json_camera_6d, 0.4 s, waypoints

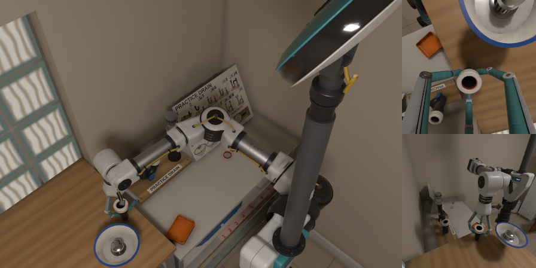R -296 280 1465, -1 64 77, -100 -6 4, 38, tips 0 -24 198, 21 13 198, -23 13 199. Base. Camera 1522, 0 -64 -77
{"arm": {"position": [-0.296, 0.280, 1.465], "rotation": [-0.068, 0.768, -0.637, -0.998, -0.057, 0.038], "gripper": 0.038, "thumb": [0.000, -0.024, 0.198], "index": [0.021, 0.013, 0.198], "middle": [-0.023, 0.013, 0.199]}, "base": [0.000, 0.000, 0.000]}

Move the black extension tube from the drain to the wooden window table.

{"arm": {"position": [-0.296, 0.278, 1.463], "rotation": [-0.061, 0.772, -0.632, -0.998, -0.047, 0.038], "gripper": 0.041, "thumb": [0.000, -0.026, 0.198], "index": [0.023, 0.014, 0.198], "middle": [-0.024, 0.014, 0.199]}, "base": [0.000, 0.000, 0.000]}
